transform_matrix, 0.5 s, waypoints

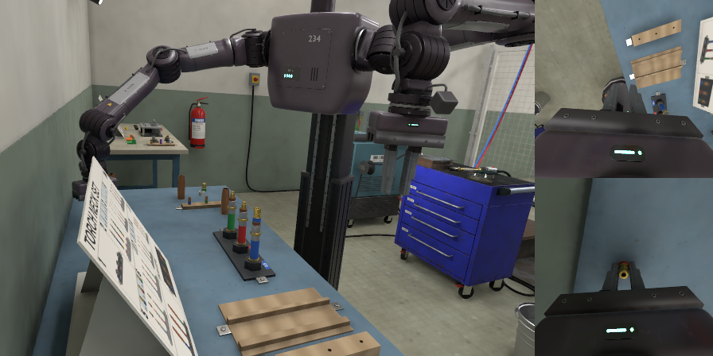R 541 -404 14, 0 -1 -100, -100 5 0, 18. L 449 399 286, 0 0 -100, 63 -78 0, 20. Base. Camera 1042 561 434, -79 -57 -25, -60 80 8
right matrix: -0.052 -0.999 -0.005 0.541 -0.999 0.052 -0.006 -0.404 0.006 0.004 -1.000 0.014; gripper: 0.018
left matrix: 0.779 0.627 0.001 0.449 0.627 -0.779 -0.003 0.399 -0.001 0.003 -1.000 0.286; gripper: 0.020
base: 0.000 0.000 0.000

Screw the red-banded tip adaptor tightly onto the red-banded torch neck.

right matrix: 0.267 -0.964 -0.004 0.532 -0.964 -0.267 -0.007 -0.379 0.005 0.006 -1.000 0.043; gripper: 0.000
left matrix: 0.779 0.627 0.001 0.449 0.627 -0.779 -0.004 0.399 -0.002 0.004 -1.000 0.286
